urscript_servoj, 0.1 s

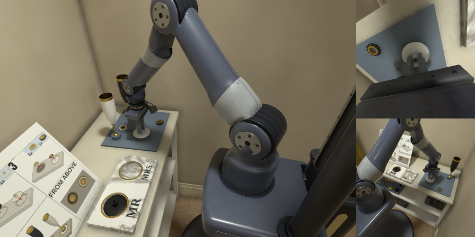R joints 24 52 85 0 43 -24, 499 -195 49, 1 0 -100, 1 100 0, 15. Torso joints 517. Base. Camera 142 444 638, 22 -77 -60, -96 -27 -2
servoj([0.4185, 0.9102, 1.4778, 0.0016, 0.7437, -0.4139])
rq_move(221)
set_torso([0.517])
set_base([0.000, 0.000, 0.0000])

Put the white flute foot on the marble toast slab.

servoj([0.3479, 0.8309, 1.5586, 0.0006, 0.7434, -0.3423])
rq_move(255)
set_base([0.000, 0.000, -0.0001])
